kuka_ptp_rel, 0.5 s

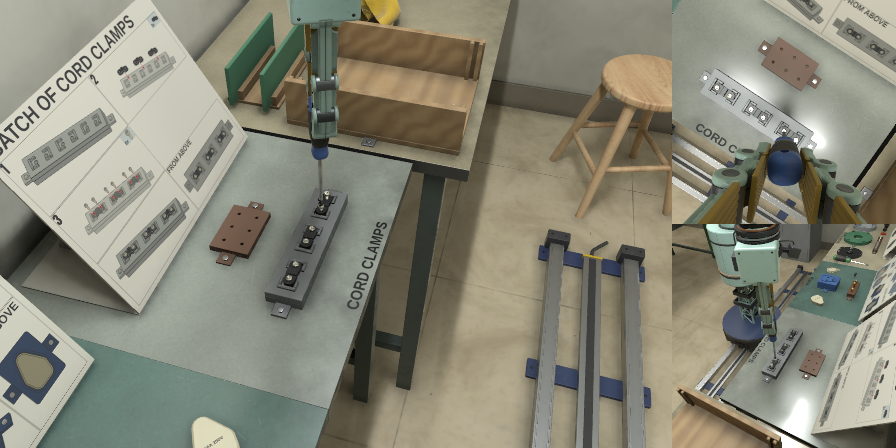R joints 48 44 84 0 51 -73, 623 -652 214, 0 -1 -100, 43 -90 0, 32. Torso joints 145. Camera 394 28 726, 21 -67 -71, -96 -29 0

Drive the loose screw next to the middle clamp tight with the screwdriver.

PTP_REL {A1 -0.17, A2 -0.16, A3 0.41, A4 -0.12, A5 -0.30, A6 43.96}
GRIP(0.0)
